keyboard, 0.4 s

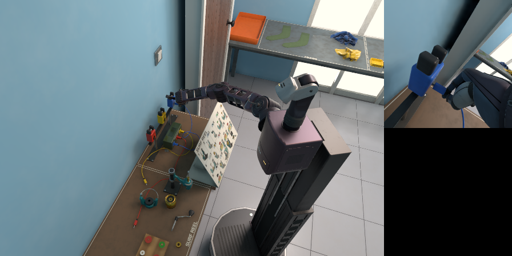R -54 1215 1276, -18 98 7, 33 -1 94, 0, tips 7 42 99, 15 38 101, 5 37 56, -9 35 50, -18 34 45. Base. Camera 1373, 1 74 67, 100 -2 0

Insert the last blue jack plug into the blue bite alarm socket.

> r7 s3 z12 thumb 0 -6 1 index -1 5 1 middle 0 0 2 ring 0 -1 1 little 0 0 1
